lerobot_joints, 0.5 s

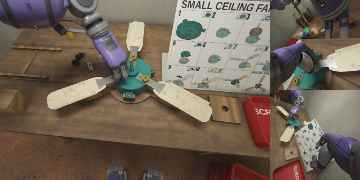R joints 96 104 -45 106 123 -80 -33, 364 -415 323, 0 -1 -100, 74 67 0, 16, tips 17 25 106, 17 69 108, 6 44 74, -10 40 66. L joints 121 43 -108 99 128 -67 -87, 418 103 94, 1 0 -100, 64 77 0, 20, tips 16 -30 124, 24 -64 125, 6 -65 125, -10 -40 65. Torso joints 407. Base. Head 6 61. Camera 159 6 468, 48 5 -88, 10 -100 0
{"right_j1.pos": 96.1, "right_j2.pos": 103.5, "right_j3.pos": -44.7, "right_j4.pos": 106.4, "right_j5.pos": 122.5, "right_j6.pos": -80.2, "right_j7.pos": -33.1, "right_grip.pos": 16, "right_thumb_x.pos": 16.7, "right_thumb_y.pos": 25.3, "right_thumb_z.pos": 106.2, "right_index_x.pos": 17.3, "right_index_y.pos": 68.7, "right_index_z.pos": 107.9, "right_middle_x.pos": 6.3, "right_middle_y.pos": 43.5, "right_middle_z.pos": 74.1, "right_ring_x.pos": -9.9, "right_ring_y.pos": 40.5, "right_ring_z.pos": 66.0, "left_j1.pos": 120.9, "left_j2.pos": 43.3, "left_j3.pos": -108.3, "left_j4.pos": 99.5, "left_j5.pos": 127.9, "left_j6.pos": -66.9, "left_j7.pos": -87.2, "left_grip.pos": 21, "left_thumb_x.pos": 15.5, "left_thumb_y.pos": -29.9, "left_thumb_z.pos": 124.3, "left_index_x.pos": 23.8, "left_index_y.pos": -64.2, "left_index_z.pos": 125.2, "left_middle_x.pos": 5.9, "left_middle_y.pos": -65.0, "left_middle_z.pos": 124.6, "left_ring_x.pos": -9.7, "left_ring_y.pos": -40.2, "left_ring_z.pos": 65.3, "t1.pos": 406.6, "forward.pos": 0.0, "left.pos": 0.0, "turn_left.pos": 0.0, "pan.pos": 5.6, "tilt.pos": 61.3}

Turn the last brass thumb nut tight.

{"right_j1.pos": 96.2, "right_j2.pos": 103.6, "right_j3.pos": -44.8, "right_j4.pos": 106.4, "right_j5.pos": 122.6, "right_j6.pos": -80.1, "right_j7.pos": -33.2, "right_grip.pos": 17, "right_thumb_x.pos": 16.6, "right_thumb_y.pos": 25.3, "right_thumb_z.pos": 106.1, "right_index_x.pos": 17.3, "right_index_y.pos": 68.6, "right_index_z.pos": 107.9, "right_middle_x.pos": 6.3, "right_middle_y.pos": 43.1, "right_middle_z.pos": 73.6, "right_ring_x.pos": -9.9, "right_ring_y.pos": 40.5, "right_ring_z.pos": 66.1, "left_j1.pos": 120.0, "left_j2.pos": 25.7, "left_j3.pos": -107.4, "left_j4.pos": 88.0, "left_j5.pos": 121.7, "left_j6.pos": -96.1, "left_j7.pos": -128.0, "left_grip.pos": 3, "left_thumb_x.pos": 16.5, "left_thumb_y.pos": -47.9, "left_thumb_z.pos": 118.3, "left_index_x.pos": 22.1, "left_index_y.pos": -52.7, "left_index_z.pos": 122.2, "left_middle_x.pos": 5.9, "left_middle_y.pos": -55.5, "left_middle_z.pos": 121.6, "left_ring_x.pos": -9.6, "left_ring_y.pos": -40.3, "left_ring_z.pos": 60.1, "t1.pos": 407.1, "forward.pos": -0.2, "left.pos": 0.1, "turn_left.pos": 0.0, "pan.pos": 5.6, "tilt.pos": 61.3}
